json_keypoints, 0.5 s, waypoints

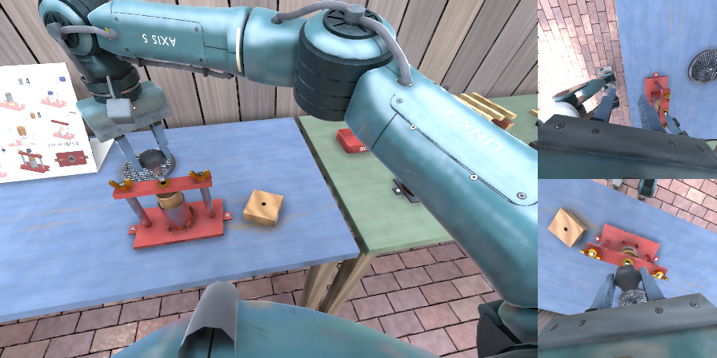R 468 138 1059, 1 -2 -100, -53 85 -2, 43. L 340 307 1156, -1 -1 -100, 94 -34 -1, 40. Base. Camera 109 -15 1328, 70 -13 -71, -18 -98 0
{"right": {"points": [467.4, 139.5, 1179.0, 484.7, 111.1, 1059.5, 451.4, 164.0, 1058.5]}, "left": {"points": [341.5, 307.4, 1276.4, 368.1, 296.5, 1156.1, 311.7, 316.9, 1156.7]}, "base": [0.0, 0.0, 0.000]}

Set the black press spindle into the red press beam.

{"right": {"points": [467.6, 140.3, 1167.1, 482.2, 116.2, 1047.5, 454.2, 160.8, 1046.7]}}
